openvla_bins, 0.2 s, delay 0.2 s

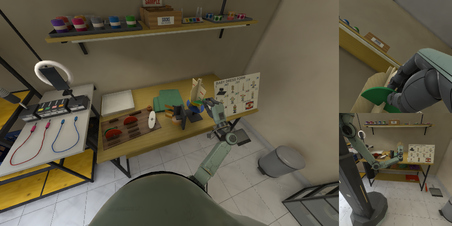R 238 -67 754, -35 -55 76, -6 -80 -60, 0, tips 19 47 148, 30 64 150, 7 65 149, -14 52 67. Base. Head -11 48. Camera 1543, 0 -67 -74

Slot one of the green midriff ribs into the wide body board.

128 131 131 154 122 134 0 128 128 128 128 128 128 128 128 128 128 128 128 128 128 128 128 128
